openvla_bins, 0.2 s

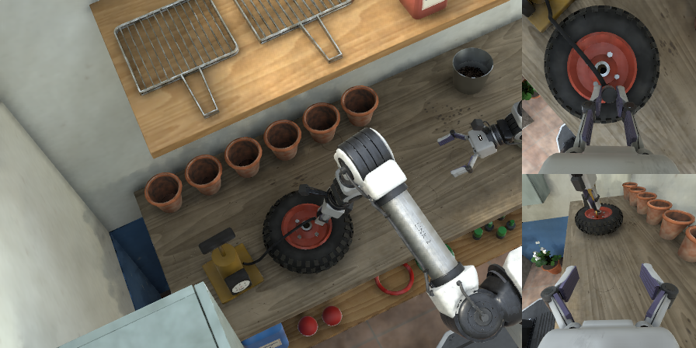R 517 -43 1804, -84 42 34, -20 -83 52, 96. L 172 118 1813, -24 40 88, 26 -85 46, 23. Camera 1750, -15 -50 -85

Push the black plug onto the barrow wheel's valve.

128 128 128 128 128 128 255 129 128 129 128 128 128 0
